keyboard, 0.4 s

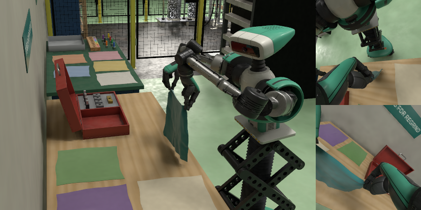R 75 656 1669, -5 100 -1, -97 -5 -26, 0, tips 15 38 125, 17 50 125, 6 48 125, -10 43 56, -22 42 51. L 138 658 1451, -29 91 -29, -64 -41 -64, 0, tips 15 -44 124, 24 -49 125, 6 -47 126, -10 -43 56, -22 -42 51. Base. Camera 951, 1 41 91, 100 -2 0

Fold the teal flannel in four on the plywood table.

R> a4 f7 L> a4 f7 s2 j1
